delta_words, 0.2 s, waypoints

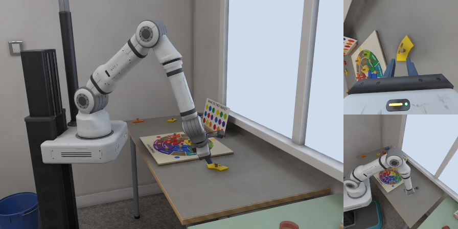R 148 515 1185, 33 80 50, 4 52 -85, 30. Base. Camera 575, -1 26 97, 100 2 0

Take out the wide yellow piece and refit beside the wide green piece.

R right 13 up 5 away 5 tipnear 14 ccw 44 tipright 12 B500500500
